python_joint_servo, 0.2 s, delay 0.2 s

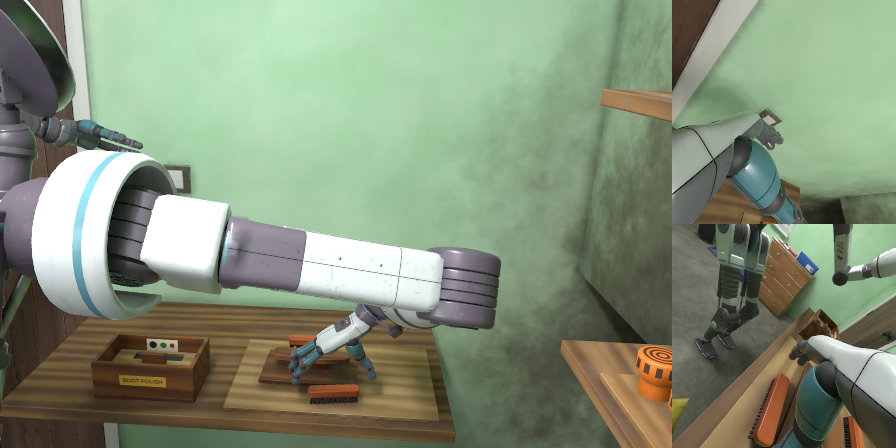R joints 68 79 -76 100 120 -62 -105, 504 -436 72, 13 4 -99, -28 96 1, 119, tips 22 -30 142, 30 147 142, 6 147 143. L joints 59 39 -10 117 70 -72 97, 708 157 558, 15 -97 -20, -92 -21 34, 119, tips 21 14 152, 30 -130 154, 6 -130 154. Torso joints 518. Camera -679 -621 811, 94 15 -29, 17 -98 3
right.servo_j([1.179, 1.381, -1.324, 1.751, 2.092, -1.077, -1.834])
right.gripper.move(0.119)
right.move_thumb(0.022, -0.030, 0.142)
right.move_index(0.030, 0.147, 0.142)
right.move_middle(0.006, 0.147, 0.143)
left.servo_j([1.028, 0.689, -0.171, 2.045, 1.230, -1.259, 1.687])
left.gripper.move(0.119)
left.move_thumb(0.021, 0.014, 0.152)
left.move_index(0.030, -0.130, 0.154)
left.move_middle(0.006, -0.130, 0.154)
torso.move(0.518)

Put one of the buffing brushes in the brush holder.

right.servo_j([1.149, 1.356, -1.330, 1.721, 2.085, -1.052, -1.858])
right.move_thumb(0.021, -0.020, 0.148)
right.move_index(0.030, 0.136, 0.150)
right.move_middle(0.006, 0.139, 0.149)
